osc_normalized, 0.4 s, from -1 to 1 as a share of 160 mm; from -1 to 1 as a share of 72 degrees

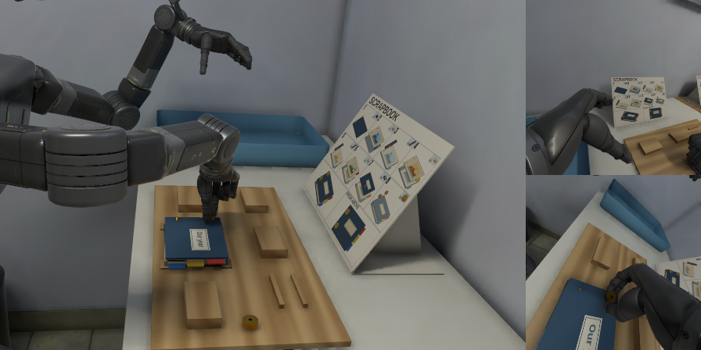R 496 -81 47, 0 -1 -100, 21 98 -1, 17, tips 15 31 124, 24 62 125, 7 63 125, -10 41 57, -22 41 52. L 547 282 292, 21 -72 -65, -96 -3 -28, 96, tips 15 12 123, 21 -106 124, 4 -106 125, -13 -107 122, -28 -104 102. Base. Camera 405 -1064 521, 18 92 -36, 98 -16 10

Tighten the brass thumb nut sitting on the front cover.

[-0.002, 0.003, -0.003, -0.003, 0.006, -0.408, 0.95, 0.000, -0.013, 0.006, -0.003, 0.006, 0.005, 0.003, 0.010, 0.004, 0.002, 0.011, -0.005, 0.000, 0.000, 0.000, 0.000, 0.000, 0.000, 0.000, 0.000, 0.000, -1.00, 0.000, 0.000, 0.000, 0.000, 0.000, 0.000, 0.000, 0.000, 0.000, 0.000, 0.000, 0.000, 0.000, 0.000, 0.000, 0.000, 0.000, 0.000]
